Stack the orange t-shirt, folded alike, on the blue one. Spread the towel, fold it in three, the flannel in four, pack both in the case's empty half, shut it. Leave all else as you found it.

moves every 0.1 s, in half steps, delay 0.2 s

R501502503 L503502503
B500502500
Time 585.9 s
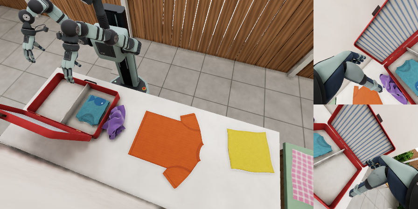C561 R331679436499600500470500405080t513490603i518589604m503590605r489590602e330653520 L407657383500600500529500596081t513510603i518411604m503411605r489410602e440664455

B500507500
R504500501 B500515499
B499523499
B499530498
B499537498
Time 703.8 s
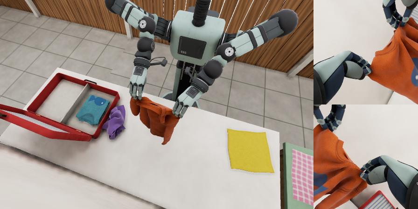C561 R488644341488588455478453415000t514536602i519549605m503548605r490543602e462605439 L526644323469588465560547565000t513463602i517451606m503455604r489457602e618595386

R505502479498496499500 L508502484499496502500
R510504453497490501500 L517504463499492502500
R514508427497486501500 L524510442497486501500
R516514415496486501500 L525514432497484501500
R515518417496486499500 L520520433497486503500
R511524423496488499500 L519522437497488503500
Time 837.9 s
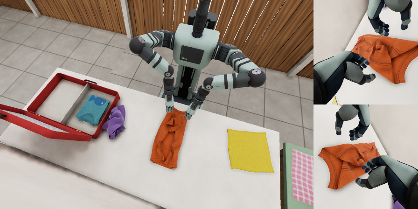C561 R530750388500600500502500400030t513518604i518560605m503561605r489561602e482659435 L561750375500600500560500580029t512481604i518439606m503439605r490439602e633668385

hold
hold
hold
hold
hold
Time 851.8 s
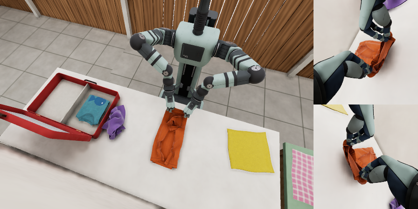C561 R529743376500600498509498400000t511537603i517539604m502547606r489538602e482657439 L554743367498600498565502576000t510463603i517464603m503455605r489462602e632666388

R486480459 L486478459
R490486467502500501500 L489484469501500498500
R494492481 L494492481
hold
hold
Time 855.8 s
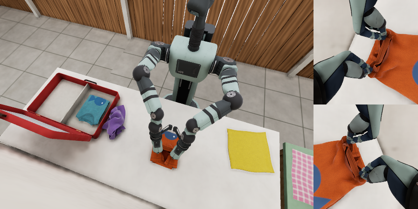C561 R508751315498596527509527404000t511537603i517539604m502547606r489538602e493674388 L534751306518596520563473573000t510463603i517463603m503455606r489462602e590675352

R495546484515502505500 L492544487508498488500
R497536491511502506500 L494534494506498489500
R503524497508502507500 L492524497503498491500e438558534
R503512503508504509500 L495512503499498491500e458538526
hold
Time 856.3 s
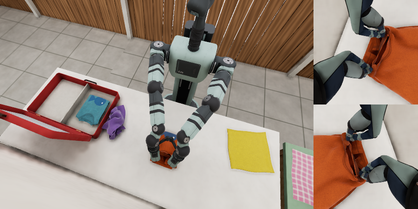C561 R506762309499592538511538408000t511537603i517539604m502547606r489538602e507695383 L532762301524592532562461568000t510463603i517463603m503455606r489462602e573691358

Re515506501
R506502508
hold
L497500509
hold
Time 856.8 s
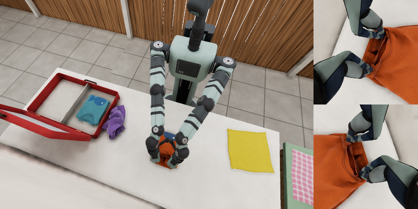C561 R506763308499592539512539409000t511537603i517539604m502547606r489538602e509699384 L532763301524592532562460567000t510463603i517463603m503455606r489462602e571693359

hold
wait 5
R503502509501506509500t504516492i499492496m501493496r500502501 L498500506492496493500t505483492i499507496m501506496r500498500
R504502508497506509500t503504498i500502500m501500498r500508501e503478499 L496500505489496496500t503496497i500497500m501499498r500492500e508482496
R502502507497506509500t502490501i500513501m501507499r500515501 L499500504489496496500t502510501i501485502m501492500r499485500
R502500507497506509500t502485501i501516501m501509499r500514500e492466499 L499500504491498497500t502516502i500482502m501490500r500486500e516474491
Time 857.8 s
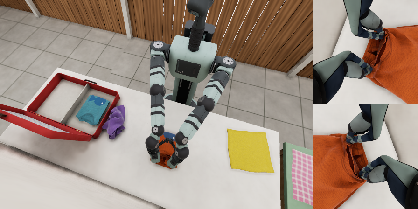C561 R506763308500593536512536408000t511537603i518540604m502548606r489540603e508697383 L531763300522593531562462568000t511462603i519463604m503453605r489460602e573692358

R502500507496506507500t502484502i501515501m501509500r501508499 L499500502490498499500t502518502i501485501m500490500r501492499
R503500505494504506500t501490501i500508500m500505500r501507499 L497500503489496501500t501510501i499491500m500494500r501493500
R501502504494502506500t500496500 L497502501489496501500m500498500
R501500503492502504500t500499500r500504500 L498502499489498501500
R499500496486504504500 L499502496486498504500
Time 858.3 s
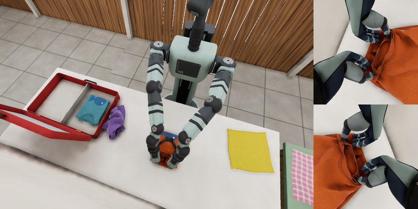C561 R506763307499595531510531405022t513522604i518556605m503557605r490556602e502690384 L531763300519595525563469571023t513478604i518444605m503443605r490444602e580687354

R493502489480504502500 L497504489484498509500t500499500
R489502482475502500500 L496504480480498516500
R486498474469500498500 L494500473475498519500e547508484
R488490473467502497500 L495490471475498519500e549506487
R489480477472502497500m500499500e458496511 L498482474480498516500
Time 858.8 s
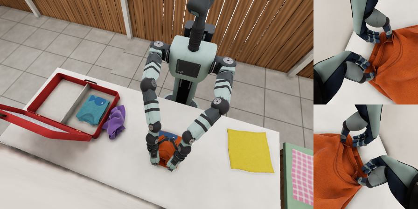C561 R504764303499599513509513401022t513522605i518556605m503557605r490557602e493686385 L529764295508599510565487575022t513478605i518443605m504443605r490443602e590686351

R491466490484504499500 L503468486488498511500
R492458506494504500500 L508456501496496505500
R497456516498506499500 L511456512499494502500
R499466523500506500500 L513468517500492500500
R499478523500506500500 L513478519500494500500
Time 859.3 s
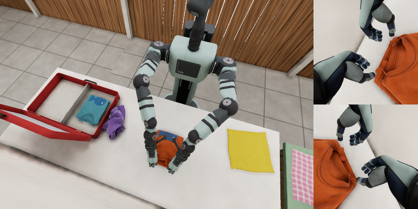C561 R502755300500600500506500400022t513522605i518556605m503556605r490557602e485680389 L530755292500600500563500578022t513478605i518443605m504443605r490443602e598682350

R500488519500506500500 L511488516500494500500
R502496513 L507494511
R502498507
L501500503
hold
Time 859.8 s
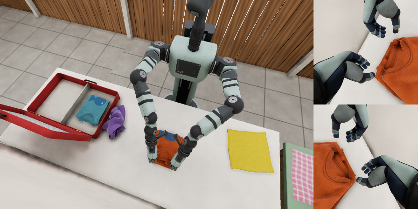C561 R502752304500600500502500400022t513522605i518556605m503556605r490557602e483675390 L532752295500600500560500580022t513478605i518443605m504443605r490443602e601678350

R501504503502500501500t500498500i500502500m500502500r500502500 L501502504t500502500i500498500m500498500r500498500
R504510508506500500500t500495500i500505500m500505500r500505500 L501510509503498497500t500505500i500495500m500495500r500495500
R504520514511500499500m500505500 L501518515509496492500m500496500
R503530516513500500500t500497500 L500530519511496491500
R502538518515500501500 L500538519511496491500
R504540512 L502542513
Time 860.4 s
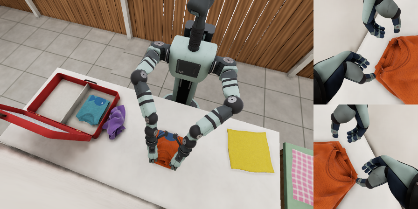C561 R503755306500600505502505400030t512518605i518561605m503561605r490561602e484677389 L532754297503600504558495581030t513482605i518439605m504439605r489439602e599679350

R503542509 L503542509503498499500
R503540505 L502540507
R501536504 L500536506500500500500
R501528503 L501528504
R501522503 L501522503
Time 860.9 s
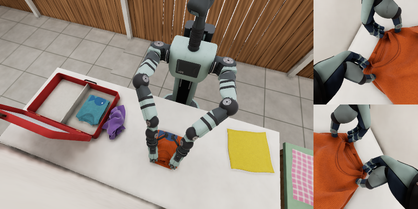C561 R504765308500599510502510401031t512517605i518561605m503561605r490562602e486683388 L532765299506599508557490582031t513482604i518439605m504439605r489438602e596684350

R501512503
L501506503
Lt500501500
hold
hold
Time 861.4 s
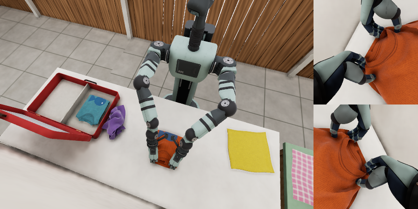C561 R503768308500600510502510401032t512517605i518562605m503561605r490562602e486684388 L533768299506599508557490582031t513483604i518439605m504439605r489438602e596686349

Rm500501501
Ri500501501 Li500499501
Rm500502501
Rm500502500
R499508502 L499506502t499501500
R499510502t501500500 L500508500
R501510503502500501500
Rt501501500 L501508503
Ri500501500
hold
Rt500503500i500496500m500499501r500498500 Lt500498500i500504500m500502500r500503500
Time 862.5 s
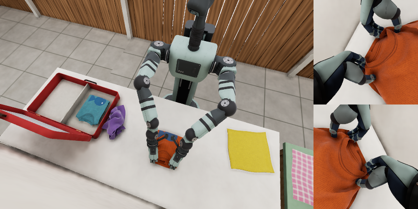C561 R504768308500600510502510401032t513517605i518561606m503561605r490562602e487685387 L532768299506600508557490582032t512483604i517439606m504439605r489438602e596686349

R500510506t500505500i500494500m500496501r500495500 L503508503t500495500i500506500m500505500r500505500
R499510508t500505500m500496500 L504510506i500507500r500505500
R499510510t500505500i500493500m500495500r500496500 Lt500495500i500507499m500505500r500505500
R501510511t500506500i500493500m500495500r500496500 L506508508t500495500i500507499m500505500r500505500
R501510511i500493500m500495500r500496500 L506508508t500495500i500507500m500505500r500505500
Rt500506500i500492499m500495500r500496500 L506508506t501495500m500505500r500505500
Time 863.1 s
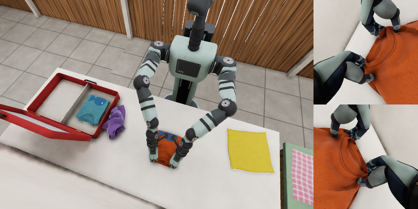C561 R503768308500600510502510401023t513520605i518555606m503556605r490557602e486684388 L533768300505600508557490582023t512480605i517446606m504444605r490444602e596686349

R499510510t500506500i500492499m500495500r500496500 L504508506t501495500i500505500m500505500r500505500
R499510510t500507499i500492499m500495500r500495500 L506508506t500494500i500508499m500505500r500505500
R499510510t500507500i500493500m500495500 L506510506t500494500i500508499m500505500r500506500
R499510510t500508499i500493499m500494500r500495500 L506510506t500493500i500508499m500506500r500506500
R499510510t500502499i500493498m500494499r500495500 L506510508i500507499m500506500r500506500
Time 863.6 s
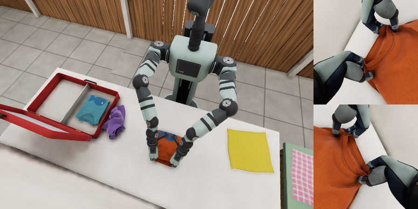C561 R504768310500599510502510401010t512525605i518547606m503550606r490551602e485683388 L534768301506600508557490582011t513475605i518452606m504451606r489451602e598685349

Ri499493498m500493499r500495500 Lt500498499i500503499m500506499r500506500
R499512508i499497499m500493499r500495500 L504510506m500507499r500506500
Rm500494499r500495500 Lt500494499i499504499m500504499
Rt500504499i500497499m500497499r500495500 Lt501482495i499511496m500505497r500503499
Rt501515496i499492497m501495497r500495500 Lt502472489i498517493m501507495
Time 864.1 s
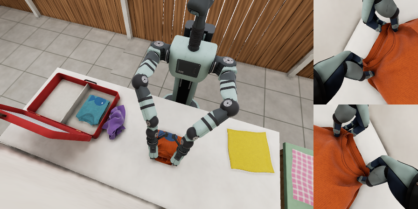C561 R504768311500600510502510401006t512524605i518542606m503544606r490544602e484683388 L534768302505600508557490582006t513475605i518454606m503457607r489460603e598685349

Rt503526491i498486494m501493496 Lt503467485i498520491m501509494
Rt504531487i498483492m501491495
hold
Rt504531486i497484491m501490495
Ri498483491
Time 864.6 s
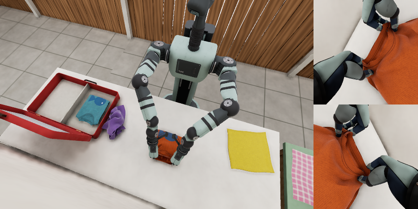C561 R504768311500599510502510401002t512526605i518540605m504543605r489540603e484683388 L534768302506600508557490582000t513469605i518456606m504457605r489462602e598685349

Lm501509495
hold
hold
hold
R500500506500500500500 L503500505e507506498
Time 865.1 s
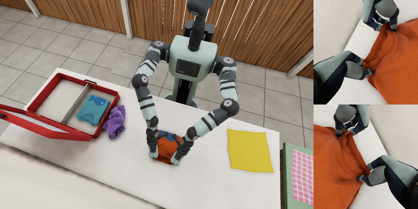C561 R504768311500599510502510401002t513527605i517541605m507542605r489539603e484683388 L534768302505600508557490582000t514469605i518456606m506457605r489462602e599685349

R499488508 L502488507e513496500
R501472509498500499500e484482509 L504472508497500501500e513480500
R503460511496500501500 L503458509e514468503
R501456511496500501500 L503456509497500501500e516472503
R501462509 L503462509497500501500
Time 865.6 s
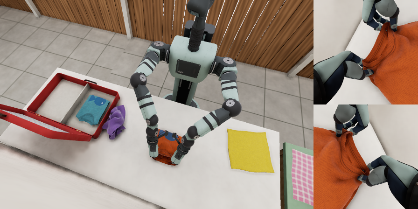C561 R504763312500600509502509400001t513527604i517541605m507542605r489539603e481679390 L535763303505600507557491582000t514469605i518456606m507457605r489462602e601682349

R502472507498500499500 L503474505497500501500
R503480505 L501482504
L501490504
hold
R499500502
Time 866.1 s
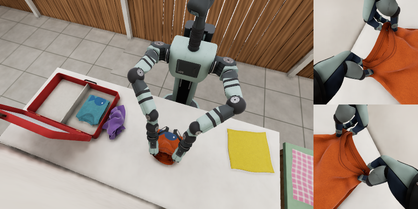C561 R504756313500600507502507400001t513527604i517541605m507542605r489539603e480674392 L535756304504600506557493582000t514469605i518456606m507457605r489462602e604678349

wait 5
R504488508 L504488508499500502500
R506472515498500499500 L506472515497500501500
R507454523496500501500 L508454522497500501500
R507448530 L507448530497500501500
R508446532498500499500 L510446533497500501500
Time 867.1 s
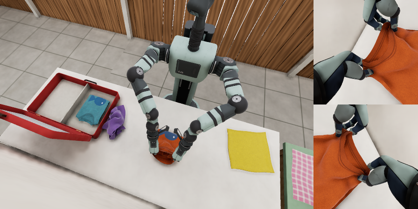C561 R505752315500600506502506400001t513527604i517541605m507542605r489539603e478670394 L536752306504600505557494582000t514469605i518456606m507457605r489462602e606674350

R511448535498500499500 L511448535497500501500
R511452537496500501500 L511452535497500501500
R511454542 L512454540497500501500
R514456547498500499500 L512456546497500503500e528474511
R517458550498498499500m497491495 L515460549e530476512
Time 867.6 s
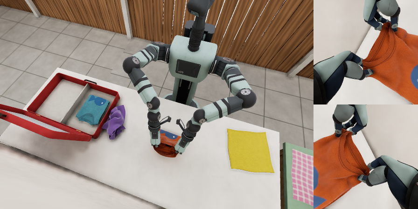C561 R507739323500600503502503400001t513527604i517541605m507542605r489539603e474659402 L538739314502600503557497582000t514469605i518456606m507457605r489462602e613665353

R514462551497498501500 L517462550497500501500e525476513
R514462551497500501500e483474530 L515462549e522474516
R512460546498500499500 L513458544
R510456539 L511456537500500500500
R508452532500500500500 L509452530
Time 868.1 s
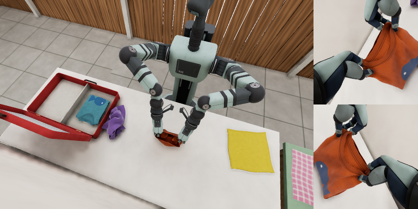C561 R511728336500600500502500400001t512527604i517541605m503542606r489539603e470651410 L542728326500600500557499582000t514469605i518456606m507457605r489462602e619658357

R509448528i498482491 L508448528
R509444524 L507444523
R508442522m501490495 L506442521
R504444518 L505444516
R504450514 L502450513
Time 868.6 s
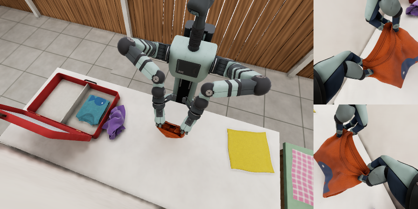C561 R513714343500600500502500400001t512527604i518540605m503542606r489539603e470643418 L544714333500600500557500582000t514469605i518456606m507457605r489462602e622650362

R502460507 L502460507e503488509
R501470504 L503470505
R501484503 L501486503
hold
hold
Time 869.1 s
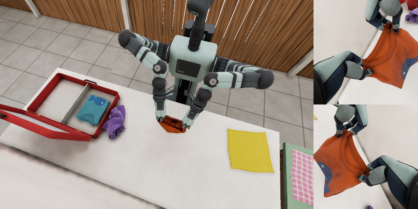C561 R514703345500600500502500400001t513527605i518540605m505542606r489539603e472639422 L545703335500600500557500582000t514469605i518456606m507457605r489462602e623646365

hold
hold
L501500503
hold
hold
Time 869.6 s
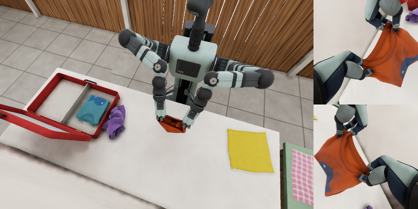C561 R514703345500600500502500400001t513527605i518540605m505542606r489539603e472639422 L544703335500600500557499582000t514469605i518456606m507457605r489462602e623646365

hold
hold
hold
hold
hold
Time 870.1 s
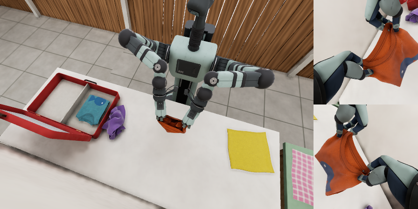C561 R514703345500600500502500400001t513527605i518540605m505542606r489539603e472639422 L544703335500600500557499582000t514469605i518456606m507457605r489462602e623646365

B500496500
B499490500
B498483499
B497476499
B496468499
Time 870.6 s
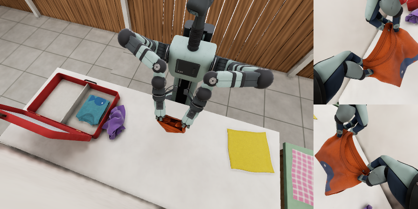C561 R511703346500600500502500400001t513527605i518540605m505542606r489539603e468639423 L542703336500600501557499582000t514469605i518456606m507457605r489462602e620646366

B496462499
B495456498
B494450498
B494446498
B494442498
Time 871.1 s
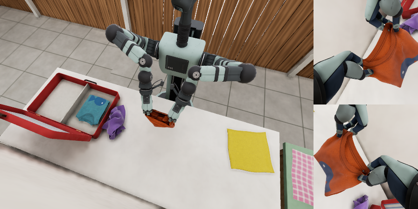C561 R491703356500600500501500400001t513527605i518540605m505542606r489539603e449639433 L522703346500600501558499582000t514469605i518456606m507457605r489462602e600646375

B493437498
B492433498
B492430498
B492428498
B492427498
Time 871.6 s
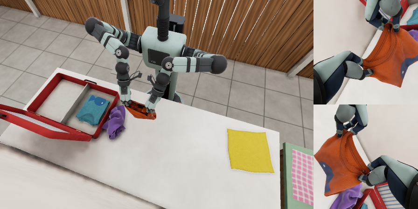C561 R461703371500600500501500400001t512527605i518540605m505542606r489539603e419639448 L491703361500600500558499581000t514469605i518456606m507457605r489462602e570646389

B491427498
B491427497
B492430497
B493431498
B493433498
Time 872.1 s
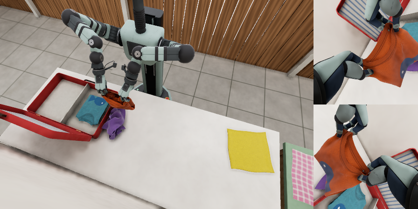C561 R425703389500600500500500400001t512527605i518540605m505542606r489539603e385639467 L456703378501600500559499581000t514469605i518456606m507457605r489462602e535646406

B492436498
B493440498
B494445498
B494451498
B495455498
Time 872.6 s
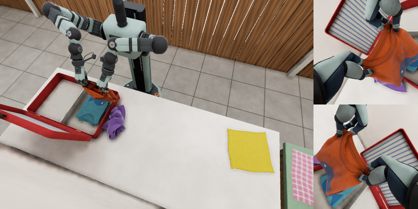C561 R395703404500600500499500400001t512527605i518540605m505542606r489539603e356639482 L426703394501600500560499580000t514469605i518456606m507457605r489462602e506646421

B496462499
B497469499
L504502499499500502500 B497476499
B498483500
B499490500
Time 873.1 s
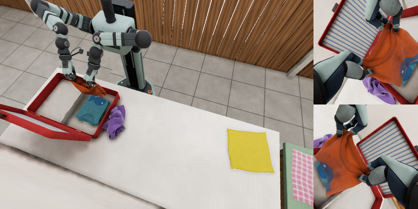C561 R378703413500600500499500400001t512527605i518540605m505542606r489539603e339639491 L408703402500600500560500580000t514469605i518456606m507457605r489462602e488646429

hold
hold
hold
hold
hold
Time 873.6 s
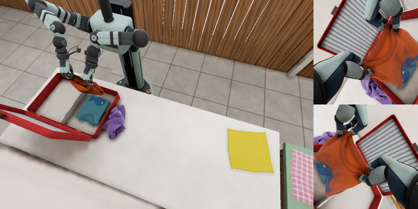C561 R376703414500600500499500400001t512527605i518540605m505542606r489539603e337639493 L407703403500600500560500580000t514469605i518456606m507457605r489462602e486647430

hold
hold
hold
hold
hold
hold
